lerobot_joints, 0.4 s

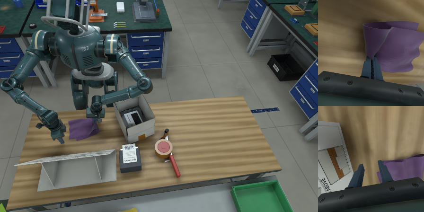R joints 77 19 -90 78 76 -82 -46, 520 -65 69, 5 0 -100, -96 -27 -5, 37. L joints 75 41 -103 117 -111 60 92, 364 86 26, 5 -26 -97, 20 -95 26, 3. Torso joints 404. Base. Camera 1103 461 1167, -61 4 -79, -1 100 5
{"right_j1.pos": 77.2, "right_j2.pos": 19.3, "right_j3.pos": -89.6, "right_j4.pos": 78.3, "right_j5.pos": 76.3, "right_j6.pos": -82.2, "right_j7.pos": -45.7, "right_grip.pos": 34, "left_j1.pos": 75.0, "left_j2.pos": 41.4, "left_j3.pos": -103.3, "left_j4.pos": 117.3, "left_j5.pos": -111.4, "left_j6.pos": 60.0, "left_j7.pos": 91.8, "left_grip.pos": 3, "t1.pos": 404.0, "forward.pos": 0.0, "left.pos": 0.0, "turn_left.pos": 0.0}

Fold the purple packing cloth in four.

{"right_j1.pos": 75.0, "right_j2.pos": 11.0, "right_j3.pos": -90.1, "right_j4.pos": 71.2, "right_j5.pos": 74.1, "right_j6.pos": -80.7, "right_j7.pos": -44.1, "right_grip.pos": 34, "left_j1.pos": 75.0, "left_j2.pos": 41.4, "left_j3.pos": -103.3, "left_j4.pos": 117.2, "left_j5.pos": -111.4, "left_j6.pos": 60.0, "left_j7.pos": 91.8, "left_grip.pos": 0, "t1.pos": 404.0, "forward.pos": 0.0, "left.pos": 0.1, "turn_left.pos": 0.0}
